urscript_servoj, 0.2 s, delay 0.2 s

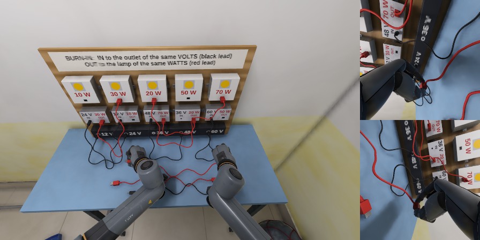R joints -10 22 -37 110 -42 -54 22, 503 -185 116, 40 -52 -76, 89 41 19, 4, tips 15 32 124, 25 59 125, 6 45 63, -14 43 56. L joints 0 21 -42 97 -46 -81 47, 492 233 83, 8 65 -75, -98 -10 -20, 4, tips 15 -32 124, 25 -59 125, 6 -45 63, -14 -42 57. Torso joints 820. Base. Camera 130 2 726, 70 2 -72, 3 -100 0
servoj([-0.1695, 0.3880, -0.6443, 1.9237, -0.7361, -0.9491, 0.3880]) # right
rq_move(244) # right
set_thumb([0.015, 0.032, 0.124]) # right
set_index([0.025, 0.059, 0.125]) # right
set_middle([0.006, 0.045, 0.063]) # right
set_ring([-0.014, 0.043, 0.056]) # right
servoj([-0.0026, 0.3682, -0.7268, 1.6963, -0.8029, -1.4087, 0.8247]) # left
rq_move(245) # left
set_thumb([0.015, -0.032, 0.124]) # left
set_index([0.025, -0.059, 0.125]) # left
set_middle([0.006, -0.045, 0.063]) # left
set_ring([-0.014, -0.042, 0.057]) # left
set_torso([0.820])
set_base([0.000, 0.000, 0.0000])

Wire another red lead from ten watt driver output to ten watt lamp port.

servoj([-0.1099, 0.3615, -0.7960, 2.0522, -0.6765, -1.0311, 0.2323]) # right
rq_move(255) # right
set_thumb([0.018, 0.044, 0.121]) # right
set_index([0.024, 0.046, 0.120]) # right
set_ring([-0.014, 0.043, 0.057]) # right
servoj([-0.1530, 0.6350, -0.6838, 2.0155, -0.6901, -1.2096, 0.6824]) # left
rq_move(255) # left
set_thumb([0.020, -0.057, 0.114]) # left
set_index([0.023, -0.035, 0.114]) # left
set_ring([-0.013, -0.043, 0.057]) # left
set_base([0.000, 0.000, 0.0005])
